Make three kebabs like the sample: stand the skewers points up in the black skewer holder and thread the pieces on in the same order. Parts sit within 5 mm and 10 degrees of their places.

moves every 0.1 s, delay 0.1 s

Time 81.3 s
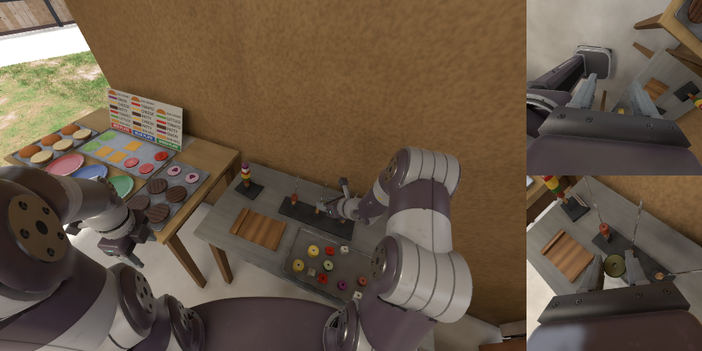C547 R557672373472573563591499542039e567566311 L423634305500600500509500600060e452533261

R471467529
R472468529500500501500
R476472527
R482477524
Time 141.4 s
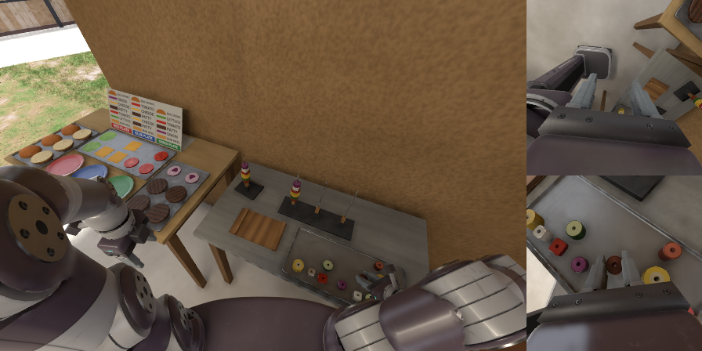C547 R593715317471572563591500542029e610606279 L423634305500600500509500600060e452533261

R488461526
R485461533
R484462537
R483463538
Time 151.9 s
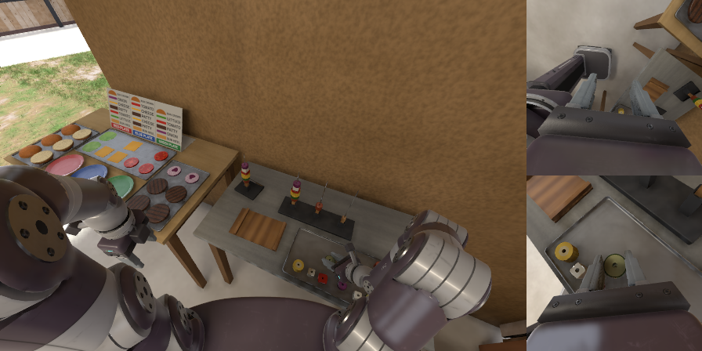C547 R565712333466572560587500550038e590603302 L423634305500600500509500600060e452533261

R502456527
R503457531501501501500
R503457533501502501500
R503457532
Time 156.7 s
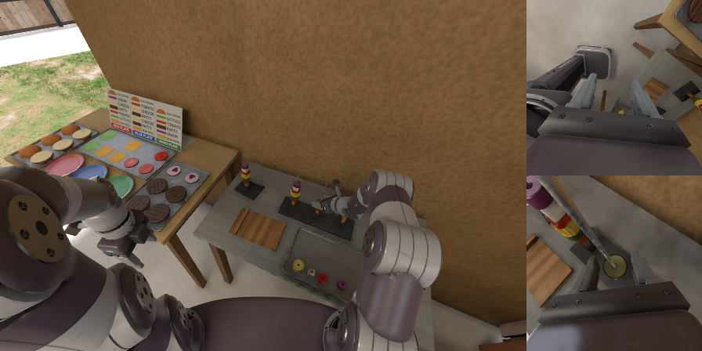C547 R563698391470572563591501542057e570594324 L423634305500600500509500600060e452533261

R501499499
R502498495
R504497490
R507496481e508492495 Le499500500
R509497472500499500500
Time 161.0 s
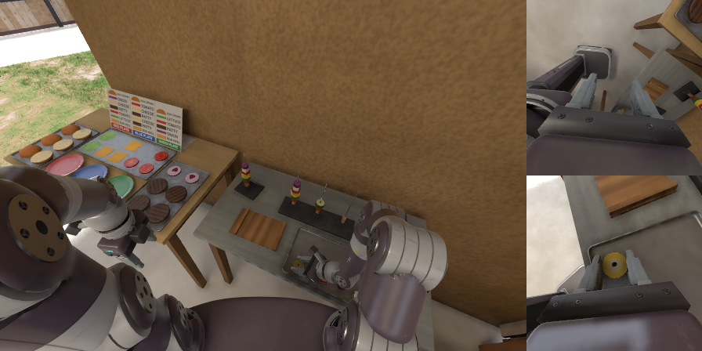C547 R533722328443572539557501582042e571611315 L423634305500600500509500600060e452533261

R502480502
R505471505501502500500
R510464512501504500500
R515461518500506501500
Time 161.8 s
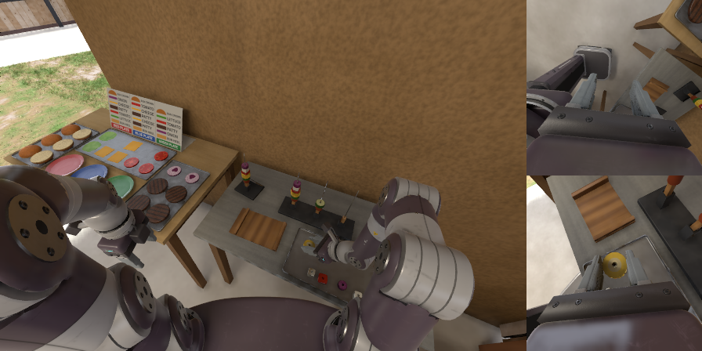C547 R544696341449572547569501573042e572587311 L423634305500600500509500600060e452533261

R523463528500509500500
R523463528501510500500
R524463529501510500500
R524463529500510501500
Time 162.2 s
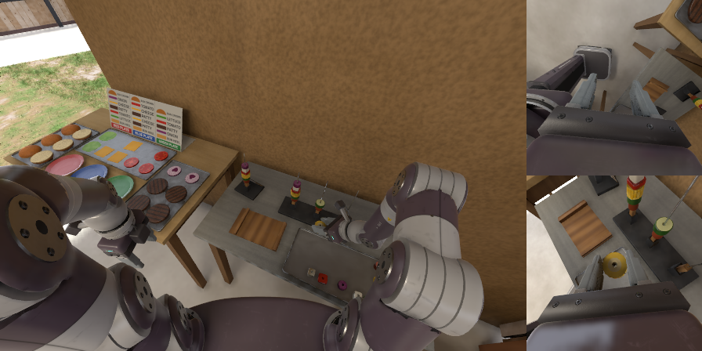C547 R554681354457572554578500562042e572573307 L423634305500600500509500600060e452533261

R524463528500510501500
R523464527500509500500
R521463528500509500500
R518465528501508500500
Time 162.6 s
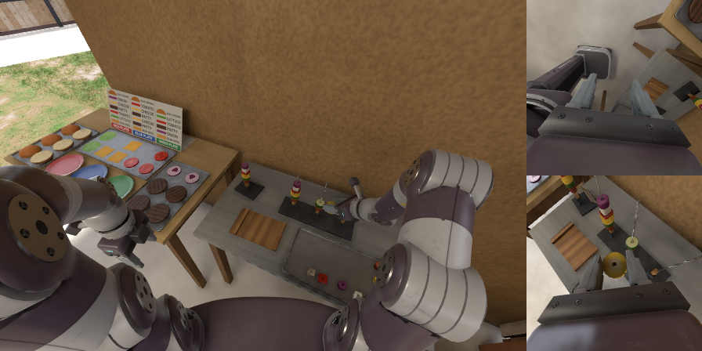C547 R564665366464572559586501551042e571562304 L423634305500600500509500600060e452533261

R512469527501507500500
R506475524500505500500
R500483517
R497490510
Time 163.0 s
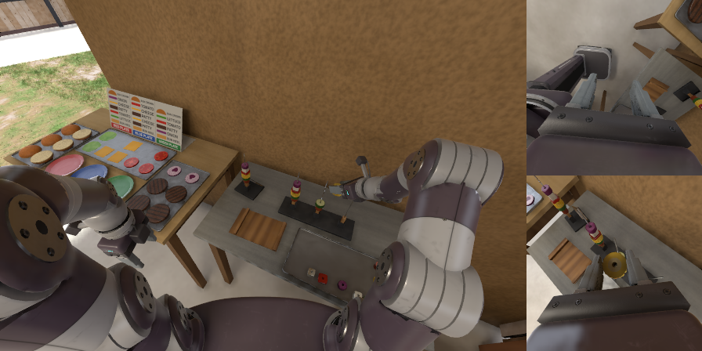C547 R568653378470572562590501543042e569556303 L423634305500600500509500600060e452533261

R498495504
hold
hold
hold
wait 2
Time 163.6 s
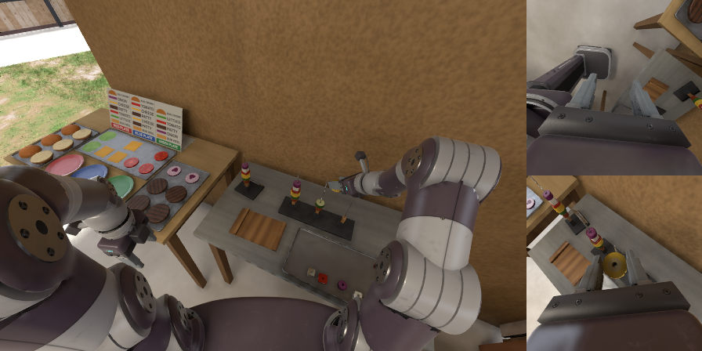C547 R568652379470572562590501543042e568556303 L423634305500600500509500600060e452533261

hold
R497499505
R494499512
R491499519
R489499523501500499500
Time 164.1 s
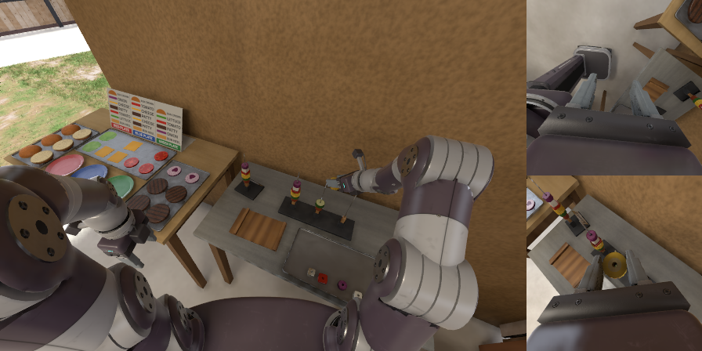C547 R566652383470572562590501543042e567556305 L423634305500600500509500600060e452533261

R491501519
R494503513501501500500
R497506505
R499510500
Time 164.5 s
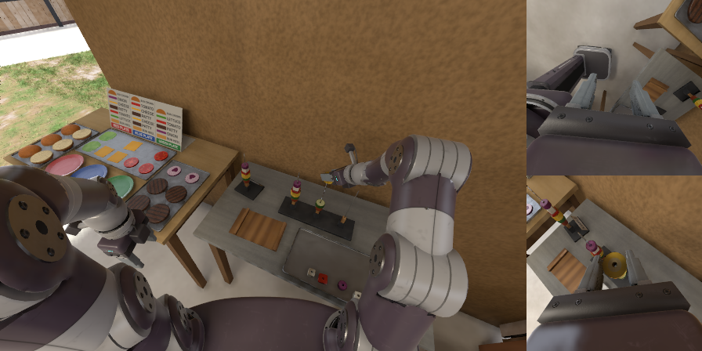C547 R563654391471572563591500542042e565559309 L423634305500600500509500600060e452533261

R500518499
R501529500
R501541500
R500548499
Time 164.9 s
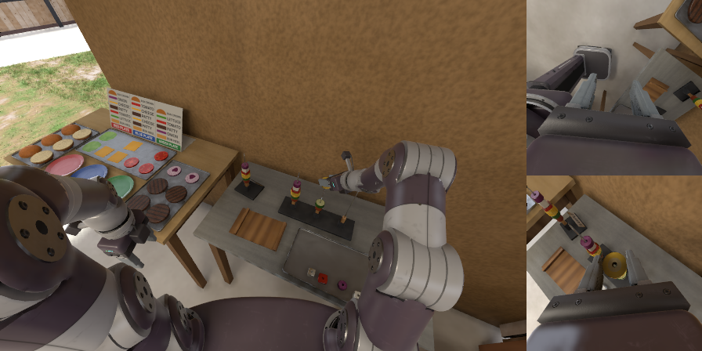C547 R563664391470572563591500542042e566565314 L423634305500600500509500600060e452533261

R500551499
R500550499
R501541499e505534513
R501530498e504525511
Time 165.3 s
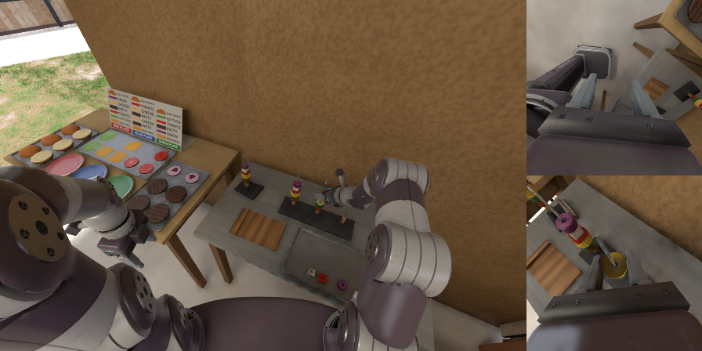C547 R562686391470572562590500543042e569581320 L423634305500600500509500600060e452533261

R500516498
R500506499501500500513
hold
hold
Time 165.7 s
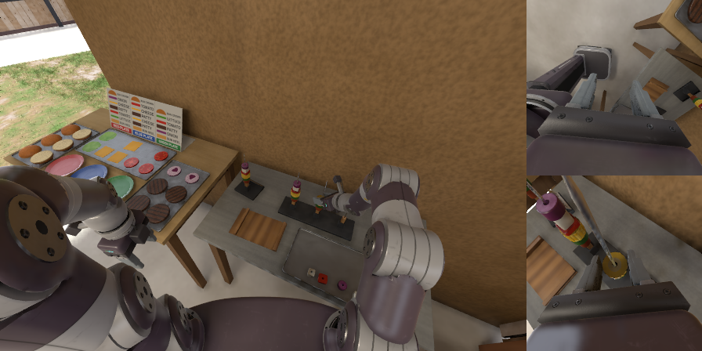C547 R563692391470572563590500543055e570589323 L423634305500600500509500600060e452533261

hold
R500499499
R502498495
R504497490
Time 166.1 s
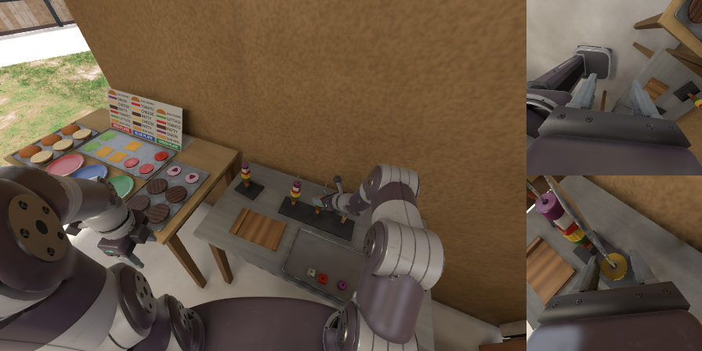C547 R563692390470572563590500543055e570589323 L423634305500600500509500600060e452533261

R508496481
R513496472
R519498465
R524502460500499499497
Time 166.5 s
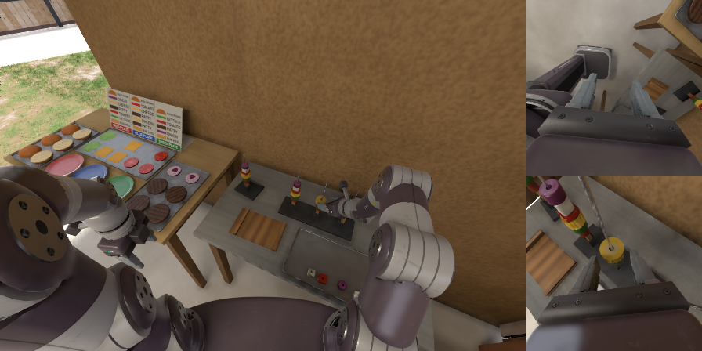C547 R567691381470572563591500542055e573586320 L423634305500600500509500600060e452533261

R527506459500498499500
R529510458499497500500
R531512458499497500500
R532512458
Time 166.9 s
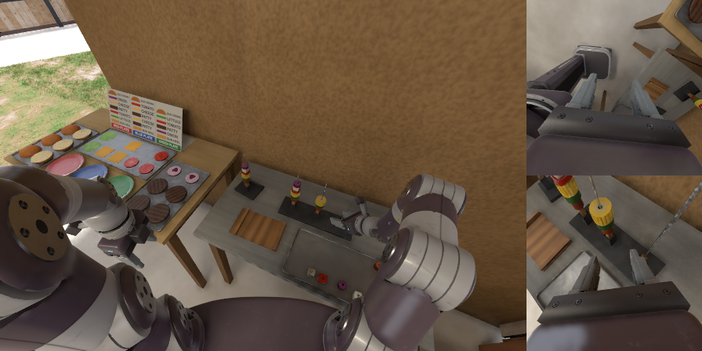C547 R579694364469572562589500545052e584586312 L423634305500600500509500600060e452533261

R532512458500498500500
R532512458500497500500
R531512459499497499500
R532512458499497499500
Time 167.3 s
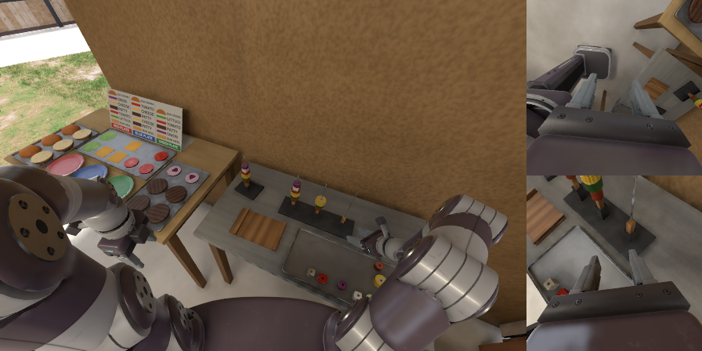C547 R593699347466571562588500548052e598590302 L423634305500600500509500600060e452533261

R531512458
R532512458499498500500
R531512458499497500500
R532512458499497499500
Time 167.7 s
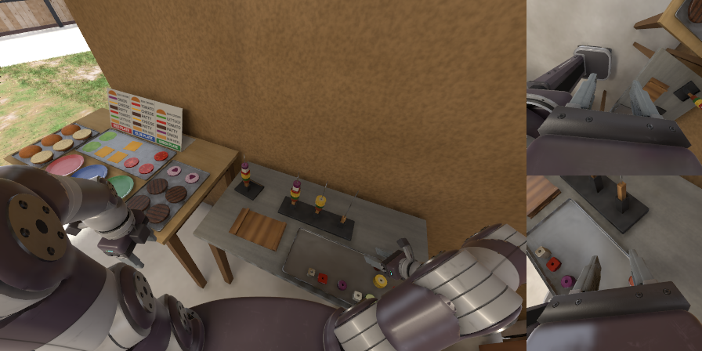C547 R606704330464571560586500551052e609595289 L423634305500600500509500600060e452533261

R531512458499497499500
R530512459
R527511463499498500500
R524509468499498500500
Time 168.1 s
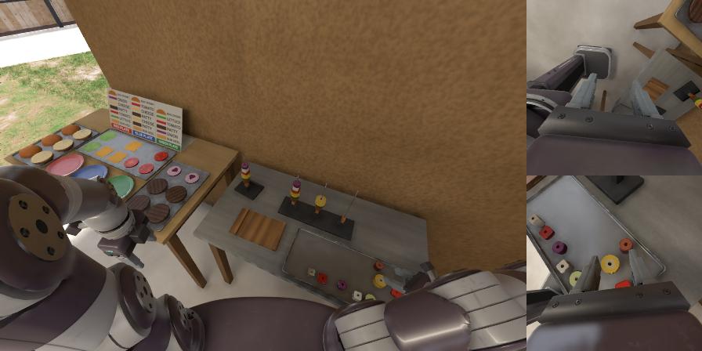C547 R619709313462571559584500554052e618601275 L423634305500600500509500600060e452533261

R517506477499498499500
R510504486
R504502493
hold
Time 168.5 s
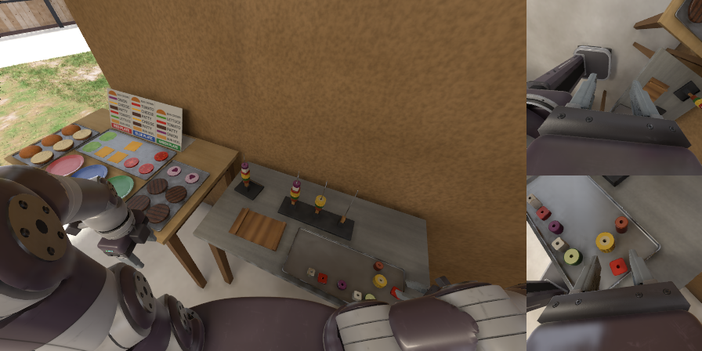C547 R626712305461572558583499556052e621606268 L423634305500600500509500600060e451533261

hold
hold
R500499500
hold
hold
